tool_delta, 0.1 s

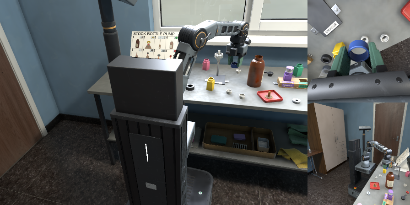R 413 519 1164, 1 100 0, 74 0 -67, 40. Base. Camera 682, -4 54 84, 100 7 0

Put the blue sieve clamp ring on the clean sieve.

R508468455500500498490
